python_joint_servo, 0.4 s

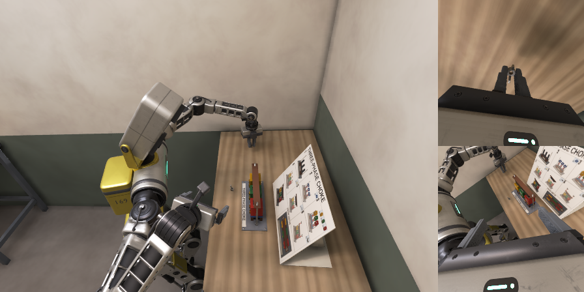R joints 93 109 -45 128 -30 79 -17, 245 -264 394, 38 72 -58, 83 -54 -13, 110. L joints 95 45 -108 66 -81 79 112, 547 343 75, 0 0 -100, 100 4 0, 16. Torso joints 420. Base. Camera 251 -742 988, 8 77 -63, 98 -16 -8
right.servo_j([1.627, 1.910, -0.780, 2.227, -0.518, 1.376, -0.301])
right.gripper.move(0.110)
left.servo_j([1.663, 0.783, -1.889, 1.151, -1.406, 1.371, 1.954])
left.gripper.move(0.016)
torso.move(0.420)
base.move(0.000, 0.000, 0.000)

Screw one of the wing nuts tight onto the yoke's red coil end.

left.servo_j([1.790, 0.725, -1.878, 1.346, -1.370, 1.453, 1.942])
left.gripper.move(0.000)
